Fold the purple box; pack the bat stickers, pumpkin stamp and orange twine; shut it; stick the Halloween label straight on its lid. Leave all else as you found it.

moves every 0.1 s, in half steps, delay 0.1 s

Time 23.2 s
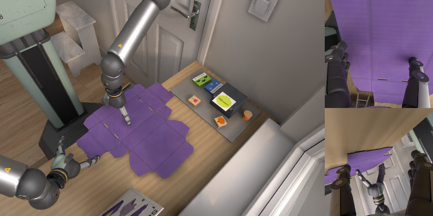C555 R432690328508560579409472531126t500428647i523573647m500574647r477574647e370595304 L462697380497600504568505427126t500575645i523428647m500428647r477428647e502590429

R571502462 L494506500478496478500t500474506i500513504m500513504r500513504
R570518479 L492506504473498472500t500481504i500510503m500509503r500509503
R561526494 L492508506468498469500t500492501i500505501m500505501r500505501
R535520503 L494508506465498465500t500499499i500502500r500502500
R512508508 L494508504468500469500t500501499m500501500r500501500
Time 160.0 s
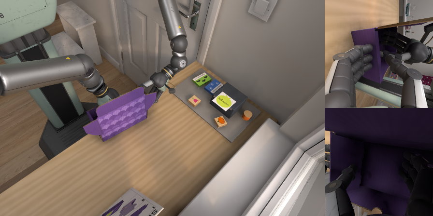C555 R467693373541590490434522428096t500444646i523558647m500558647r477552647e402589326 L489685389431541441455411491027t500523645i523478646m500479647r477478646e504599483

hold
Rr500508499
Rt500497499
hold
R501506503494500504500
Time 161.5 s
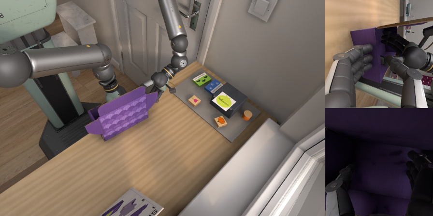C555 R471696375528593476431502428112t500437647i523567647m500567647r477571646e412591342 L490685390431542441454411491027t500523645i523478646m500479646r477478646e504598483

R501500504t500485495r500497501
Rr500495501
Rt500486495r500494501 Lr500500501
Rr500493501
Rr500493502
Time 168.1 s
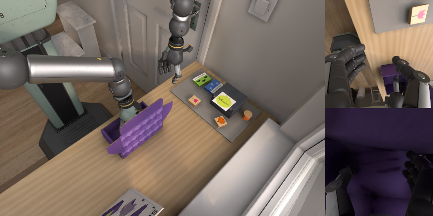C555 R486693355526593473441493420104t500441646i523563647m500563647r477560648e411591341 L520670412494599490552494415057t500538644i523464646m500464646r477464646e505580489

R463412505500506500500t500496499i500500499m500500499r500503499 L532488517519446494500t500505500i500496500m500496500r500496500
R456418500503514499500t500499499i500498500m500497500r500499499 L534494517509448499500t500501500i500499500m500499500r500499500e503470478
R448442492507536498500i500501500m500499500r500501499e488450479 L536498518503452499500t500504500i500496500m500496500r500496500e502470488
R437464480513562498500t500509501i500495501m500494501r500496501e491436489 L539494515501452498500t500501500i500499500m500499500r500499500
R433476474515574499500t500501500i500498500m500498500r500499500e487440487 L537500516500452500500t500504500i500496500m500496500r500496500
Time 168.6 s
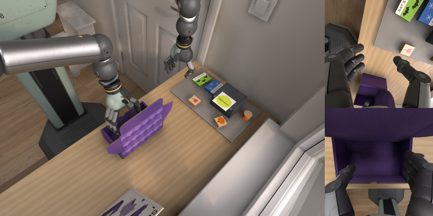C555 R474673354522593472426497432103t500439645i523561647m500560647r477560647e407577332 L531668417500600500586500450063t500541644i523460646m500460646r477460646e507573482

R429480473516578497500t500503500i500496500m500496500r500496500e480454479 L539500517500452500500t500501500i500499500m500499500r500499500
R429482473516578497500t500500499i500497500m500496500e476454477 L539498517500452500500t500504500i500496500m500496500r500496500
R427480472518578497500t500501499i500496500r500497500e468464469 L539498517501452498500t500501500i500499500m500499500r500499500
R427480472518578497500t500501499i500496500m500496500r500496500e462472462 L538500519501454498500t500504500i500496500m500496500r500496500
R429480473518578497500t500502500i500496500m500496500e455476458 L540502519501456498500t500501500i500499500m500499500r500499500
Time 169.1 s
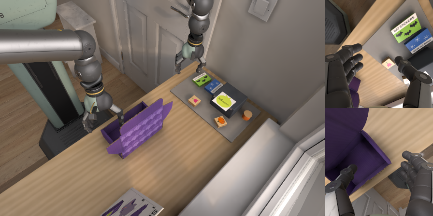C555 R455668347507597477400507499093t500443645i523555647m500555647r477556647e401563326 L542669421499600500600501493069t500544644i523457646m500457646r477457646e507574481

R430480471516578497500t500503500i500496500m500496500r500496500e448482454 L542502520501456498500t500504500i500496500m500496500r500496500
R430482471516576497500t500503500i500496500m500496500r500496500e443478456 L540502519500458500500t500501500i500500501m500499500r500499500
R429480473518576497500t500503500i500496500m500496500r500496500e433480453 L542502520500458500500t500504500i500497500m500496500r500496500
R429480473518578497500t500504500i500496500m500496500r500496500e424496448 L542504520501458498500t500501500i500499500m500499500r500499500
R427480472516578497500i500496500m500496500r500496500 L542504520501456498500t500504500i500496499m500497500r500497500
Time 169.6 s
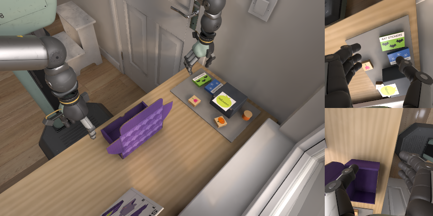C555 R436663340499600490426506567085t500446645i523550647m500549647r477551647e385557313 L554670427499600500594501534075t500547644i523454647m500454646r477454646e508575479

R427482472516574497500t500504500i500496500m500496500r500496500 L542504520501458498500t500507500i500494500m500494500r500494500e507500473
R451488482511552497500t500504500i500496500r500496500 L527502515501472498500t500510500i500491500m500491500r500491500e505494478
R481496494t500504500r500496500 L509496505t500512500i500489500m500489500r500489500e504496489
R497498501t500504500 Lt500513500i500488500m500488500r500488500
Rt500500499r500500499 Lt500511500i500490500m500489500r500489500
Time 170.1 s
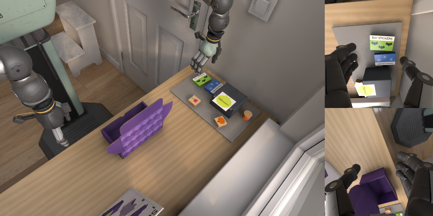C555 R424661336500600500462500593076t500451645i523545647m500545647r477545647e366559302 L562671430500600500583500556095t500557645i523444647m500444647r477444647e508575475

Rt500507500i500496500m500495500r500496500 Lt500508500i500493500m500493500r500493500
Rt500501500i500500499m500499500r500499500
Rt500504500i500498500m500498500r500497500
Rt500499500i500502500m500502500r500501500
L497498501t500498500
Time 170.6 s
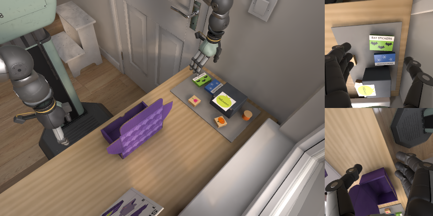C555 R424660336500600500462500593070t500455645i523543647m500543647r477543647e366558303 L562671430500600500583500556113t500566645i523435647m500436647r477436647e508575475

Rt500499500 L500502506t500497500
L505504510500498500500t500492501i500503500m500502500r500503500
L506516513t500498500i500502500r500502500
L503532509498498499500t500499501i500501500m500501500r500501500
L500556506t500489502i500506501m500506501r500506501
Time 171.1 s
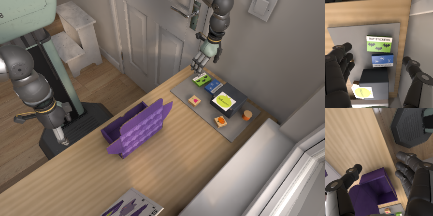C555 R425660336499600500462500593072t500454645i523544647m500544647r477544647e366558303 L563674432500600500582500557107t500562645i523437647m500437647r477438647e508576475

L499574502t500501500i500502500m500501500r500502500
L497558501t500496501i500503501m500503501r500503501
L496520499t500506498i500498499m500498499r500499499
L496500501t500504499i500499499m500500499
hold
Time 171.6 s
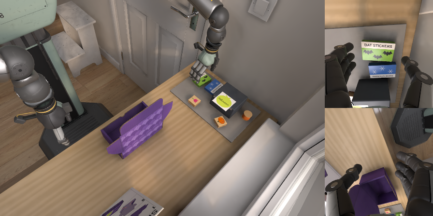C555 R425661336499600500462500593072t500454645i523544647m500544647r477544647e366558303 L564687432500600500582501557103t500560646i523440647m500439647r477440647e509583472

Lr500499500
hold
L498506499
L498528499
L496542501
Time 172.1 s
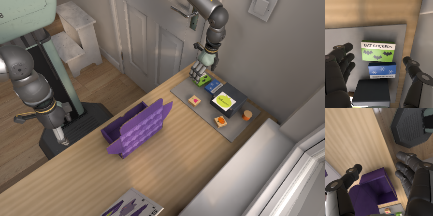C555 R425660336499600500462500593072t500454645i523544647m500544647r477544647e366558303 L564688432500600499582501557105t500563645i523439646m500440646r477439647e509583472

L496540501503500499500
L497528501
L497512501
hold
hold
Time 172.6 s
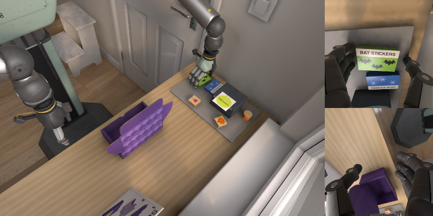C555 R425660336499600500462500593072t500454645i523544647m500544647r477544647e366558303 L564697433500600501582500557105t500563645i523439646m500440646r477439647e508588468

Lt500497500i500503500m500503500r500502500
Lt500495500i500506500m500506500r500505500
hold
Li500506500m500506500r500505500
Lt500498500i500506500m500506500r500505500
Lt500498500i500506500m500506500r500505500
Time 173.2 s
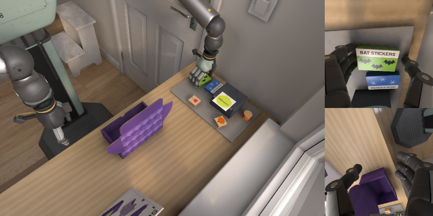C555 R425660336499600500462500593072t500454645i523544647m500544647r477544647e366558303 L564696433500600501582500557096t500558645i523445646m500445646r477444647e508588468

Lt500497500i500506500m500506500r500505500
Lt500496500i500506500m500506500r500505500
Lt500496500i500506500m500506500r500505500
Lt500495500i500506500m500506500r500505500
Lt500495500i500506500m500506500r500505500
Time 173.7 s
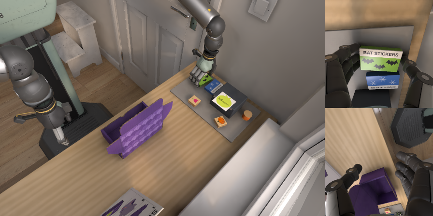C555 R425660336499600500462500593072t500454645i523544647m500544647r477544647e366558303 L564696433500600501582500557084t500555645i523453646m500453646r477451647e508588468

Lt500500499i500501500m500500501r500505500
Lr500505500
Lr500501500
Lt500491501i500503500m500503500r500501500
Lt500485501i500506500m500506499r500503500
Lt500481500i500508500m500509499r500506500
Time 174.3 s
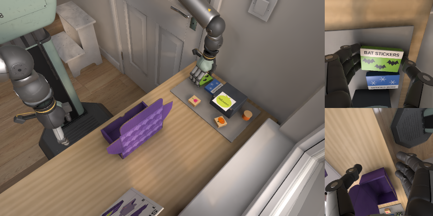C555 R425660336499600500462500593072t500454645i523544647m500544647r477544647e366558303 L564696433500600501582500557082t500554644i523455646m500455647r477455647e508588468

Lt500483500i500509500r500508500
Lt500483500i500510500m500510500r500509500
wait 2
L498470499
L496442499
L483418493
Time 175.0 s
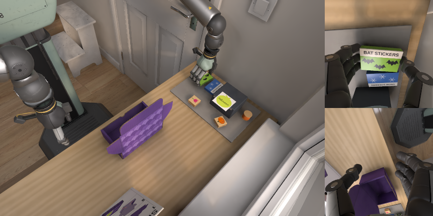C555 R425661336499600500462500593072t500454645i523544647m500544647r477544647e366558303 L564692432500600501582499557080t500553645i523456646m500455647r477455647e508587469

L470412484
L449424464500498500500e498462520
L427450445499496502500
L408476426499496502500
L394492413500496500500
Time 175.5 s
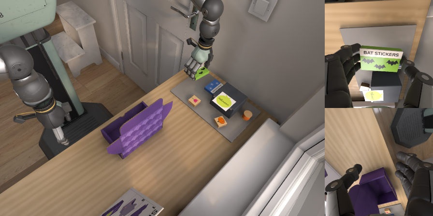C555 R424660336499600500462500593072t500454645i523544647m500544647r477544647e366558303 L551675423500600500581500559080t500553645i523456646m500455647r477455647e508577477

L390498412500496500500
L387498407499494502500e508498448
L387496407499494502500e507484433
L387496409500496500500e506484424
L388498411500496500500e500496416
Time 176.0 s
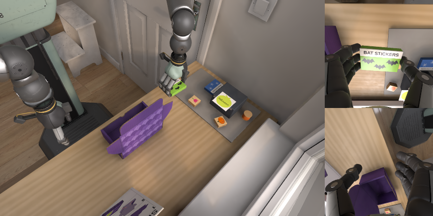C555 R425660336499600500462500593072t500454645i523544647m500544647r477544647e366558303 L521675398501600500578500562080t500553645i523456646m500455647r477455647e509576467

L392498412499494502500e497506413
L396500413e494510410
L398502414499498502500e487512403
L402506420500498500500e480506401
L409506424e471490400
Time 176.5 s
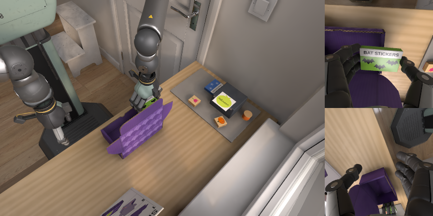C555 R425661336499600500462500593072t500454645i523544647m500544647r477544647e366559303 L493675374500600500576500565080t500553645i523456646m500455647r477455647e507577443

L413508425e466496403
L421508432e465508415
L446506459e477510446
L481500487e494502481
L499498502
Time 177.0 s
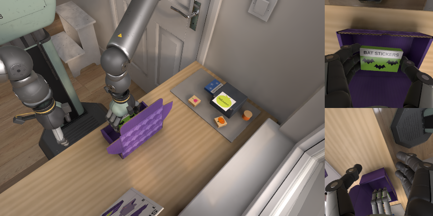C555 R424660335500600500462500593072t500454645i523544647m500544647r477544647e366559303 L474677358500600500576500565080t500553645i523456646m500455647r477455647e499577421

hold
hold
hold
L499498502
hold
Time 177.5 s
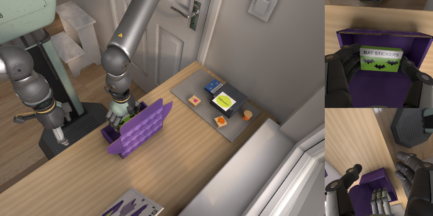C555 R424661335500600500462500593072t500454645i523544647m500544647r477544647e366558303 L474678358500600500576500565080t500553645i523456646m500455647r477455647e499577421

hold
L491520503498496499500
L480542502500494500500
L482552503500496500500
L489554501
L495552503498498499500
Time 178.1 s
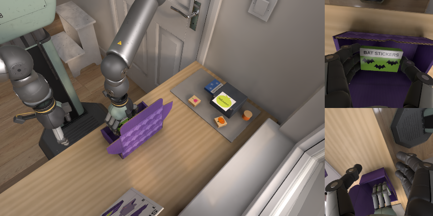C555 R424660335500600500462500593072t500454645i523544647m500544647r477544647e366558303 L472685358500600500574500568080t500553645i523456646m500455647r477455647e498582419

L497548501
L499536502500500500500
L499526502t500487501i500507500m500507500r500506500
L497512501t500496500i500502500m500502500r500502500
Lt500501500i500499500m500499500r500499500
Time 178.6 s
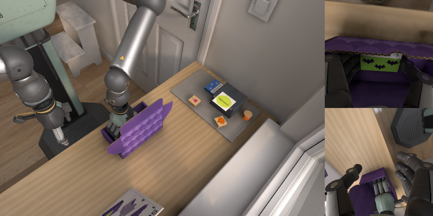C555 R424660335500600500462500593072t500454645i523544647m500544647r477544647e366558303 L471697359500600500573500568080t500553645i523455646m500455647r477455647e497589418

hold
Lt500501500i500499500m500499500r500499500
L499498502i500499500m500499500r500499500
Lt500503500i500497500m500497500r500497500
Lt500506500i500492500m500492500r500492500
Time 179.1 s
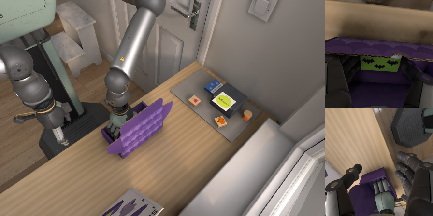C555 R424660335500600500462500593072t500454645i523544647m500544647r477544647e366558303 L471698358500600500573500568084t500555645i523454646m500453647r477453647e496590418

Lt500504500m500493500r500493500
Lt500501500
Lt500498500
Lt500497500
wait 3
L497456501e503470497
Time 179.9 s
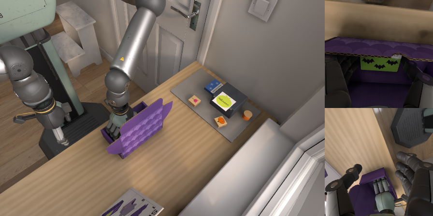C555 R424660335500600500462500593072t500454645i523544647m500544647r477544647e366558303 L471698359500600500573500568092t500556645i523446647m500446647r477446647e497590418

L499416502t500498500i500501500m500501500r500501500
L511400512t500497501i500502500
L524412529503498499500t500491501i500505500m500503500r500504500
L549430550501486498500t500497500i500503500m500502500r500502500
L571454572497474495500t500497500i500502500r500502500e534466585
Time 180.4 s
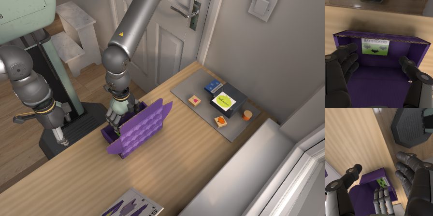C555 R424660335500600500462500593072t500454645i523544647m500544647r477544647e366558303 L475677362501600500572500569086t500552645i523449646m500448647r477448647e500578423

L589474590496464492500t500487499i500507500m500507500r500507500e532468601
L594488598497456491500t500501500i500503500m500502500r500503500
L598492601495452490500t500499500i500504500m500504500r500505500
L596492599495450490500t500502500i500503500m500504500r500504500
L598492601495446488500t500499500e503498602
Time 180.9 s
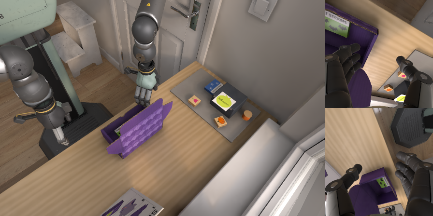C555 R425660336500600500462500593072t500454645i523544647m500544647r477544647e366559303 L501672387509600497540499592078t500548645i523453646m500452647r477453647e509572452

L593494595499442485500t500498500i500504500m500504500r500504500
L592494591503434484500t500497500m500503500
L590494590506428483500t500497500i500503500m500504500r500503500e496496539
L589494590506426481500t500497500e496490524
L587494587506426481500t500497500i500503500m500503500r500503500
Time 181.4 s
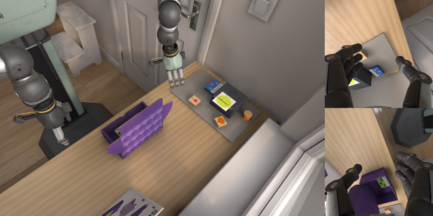C555 R425660336499600500462500593072t500454645i523544647m500544647r477544647e366559303 L528670413522597507479497598070t500546645i523458646m500458647r477458647e508572474

L589496590506424481500t500497500i500502500r500502500e499498502
L583496582506430483500t500489499i500506500m500506500r500506500e501490492
L550494548504458489500t500499500i500501500m500501500r500501500
L515496518t500498500i500501500m500501500r500501500
L498496499t500502500i500498500m500498500r500498500
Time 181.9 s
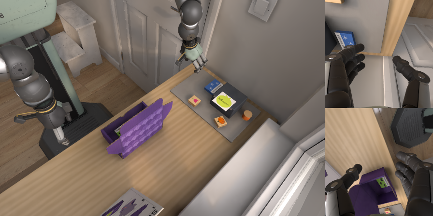C555 R425660336499600500462500593072t500454645i523544647m500544647r477544647e366559303 L547670433525594525431500572060t500540645i523462646m500462647r477462647e508571477

Lr500499500
Li500499500
hold
L496498499
hold
hold
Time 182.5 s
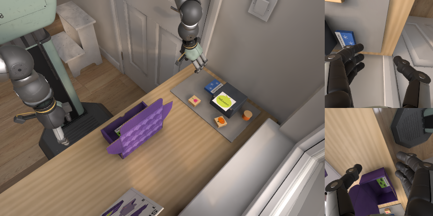C555 R425660336499600500462500593072t500454645i523544647m500544647r477544647e366559303 L547670432526593525431500572063t500541645i523461646m500460647r477461647e508571476

hold
B501502496
B503508485
L498498499 B505515469
B508522455
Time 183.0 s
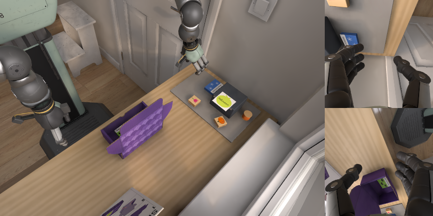C555 R423660335500600500465500594072t500454645i523544647m500544647r477544647e365559303 L549669427527593524433500575063t500541645i523461646m500460647r477461647e510571474

B510528444
B512533435
B513534432
B513534431
B512531435
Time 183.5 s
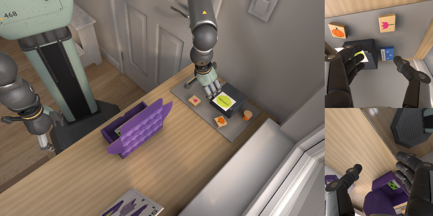C555 R416660330499600500487500599072t500454645i523544647m500544647r477544647e352559312 L559670392531593517452500588063t500541645i523461646m500460647r477461647e530571448

B511527444
B508522456
B505514472
B502506487
hold
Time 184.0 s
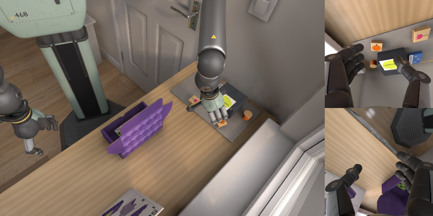C555 R410661328499600500504500600072t500454645i523544647m500544647r477544647e343559322 L561670364534593512468499595063t500541645i523461646m500460647r477461647e543571421

hold
hold
hold
hold
hold
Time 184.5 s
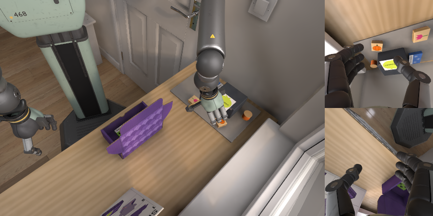C555 R409660328500600500504500600072t500454645i523544647m500544647r477544647e343559322 L561670365534593512468500595063t500541645i523461646m500460647r477461647e544571421

hold
hold
hold
L528528505492476506500m500501500
L556560508486456510500
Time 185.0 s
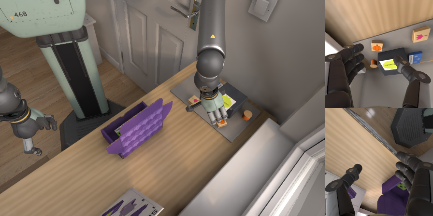C555 R409660328500600500504500600072t500454645i523544647m500544647r477544647e343559322 L561670364533594512466500594063t500541645i523461646m500460647r477461647e544571421

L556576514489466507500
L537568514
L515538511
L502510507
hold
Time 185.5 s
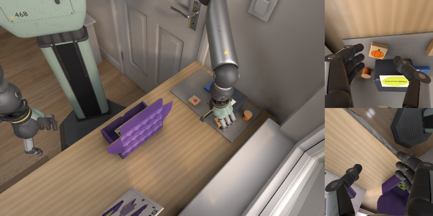C555 R410660328500600500504500600072t500454645i523544647m500544647r477544647e343559322 L572686367526596512448504585063t500541645i523461646m500461647r477461647e544578420

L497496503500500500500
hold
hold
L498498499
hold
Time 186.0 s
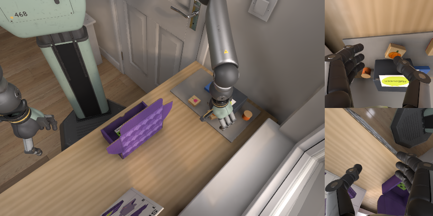C555 R410660328500600500504500600072t500454645i523544647m500544647r477544647e343559322 L572686367526596512448503585063t500541645i523461646m500461647r477461647e544578421

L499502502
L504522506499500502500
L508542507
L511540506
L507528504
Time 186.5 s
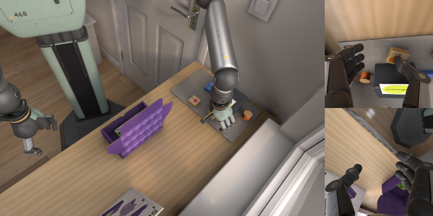C555 R409660328500600500504500600072t500454645i523544647m500544647r477544647e343559322 L574691368525596512448503585063t500541644i523461646m500461647r477461647e543581420

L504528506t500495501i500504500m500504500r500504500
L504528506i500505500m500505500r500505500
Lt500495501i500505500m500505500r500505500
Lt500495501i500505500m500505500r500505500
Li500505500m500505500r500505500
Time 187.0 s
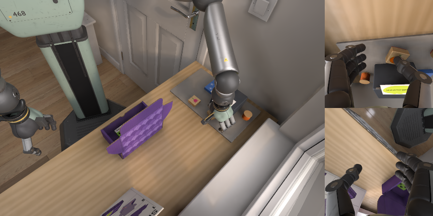C555 R409661328500600500504500600072t500454645i523544647m500544647r477544647e343559322 L574692368523596515448500585058t500541644i523465647m500465647r477465647e542582416

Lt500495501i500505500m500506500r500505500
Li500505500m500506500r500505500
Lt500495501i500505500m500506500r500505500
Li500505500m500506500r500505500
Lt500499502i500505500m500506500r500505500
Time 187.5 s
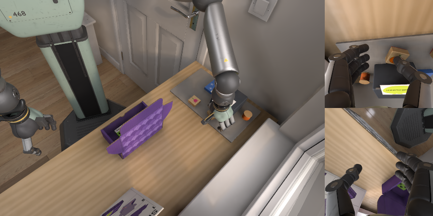C555 R409660328500600500504500600072t500454645i523544647m500544647r477544647e343559322 L574692368523596515448499585050t500540644i523472647m500473647r477472647e542582416

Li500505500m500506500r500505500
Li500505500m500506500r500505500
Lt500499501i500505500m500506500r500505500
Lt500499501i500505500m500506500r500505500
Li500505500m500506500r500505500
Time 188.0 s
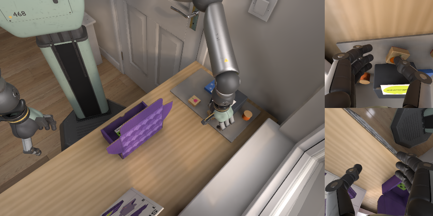C555 R409660328500600500504500600072t500454645i523544647m500544647r477544647e343559322 L574692368523596515448499585042t500541644i523479647m500482647r477479647e542582416

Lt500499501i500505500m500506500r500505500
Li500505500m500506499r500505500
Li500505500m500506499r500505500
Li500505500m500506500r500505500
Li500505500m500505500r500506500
